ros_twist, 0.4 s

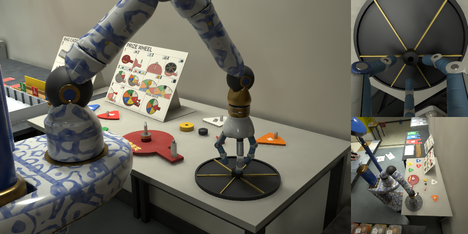R 430 -242 53, 0 0 -100, 20 -98 0, 54, tips 0 -35 146, 30 17 146, -31 17 146. Base. Camera -428 -812 576, 68 64 -35, 68 -73 -2

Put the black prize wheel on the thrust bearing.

twist: {linear: {x: 0.016, y: 0.006, z: -0.024}, angular: {x: 0.01, y: -0.01, z: 0.01}}
gripper: {position: 0.045}
thumb: {thumb_x: 0.000, thumb_y: 0.007, thumb_z: -0.001}
index: {index_x: -0.009, index_y: -0.004, index_z: -0.001}
middle: {middle_x: 0.009, middle_y: -0.004, middle_z: -0.002}
cmd_vel: {linear: {x: 0.000, y: 0.000}, angular: {z: 0.000}}
